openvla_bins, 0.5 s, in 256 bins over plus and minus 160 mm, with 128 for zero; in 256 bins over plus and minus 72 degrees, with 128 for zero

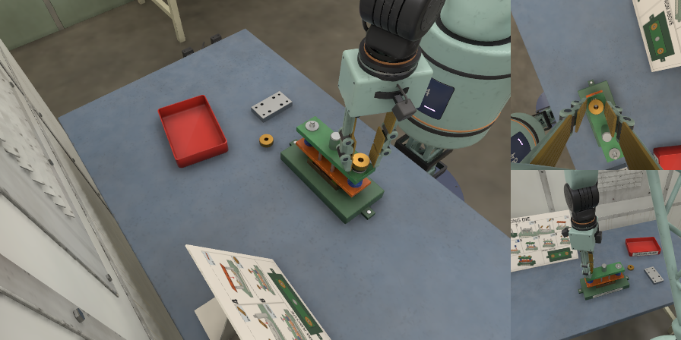R 217 -28 781, 6 59 81, -99 14 -3, 46. Base. Camera 790, -6 -58 -81

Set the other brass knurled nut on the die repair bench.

128 128 128 131 145 151 66 128 128 128
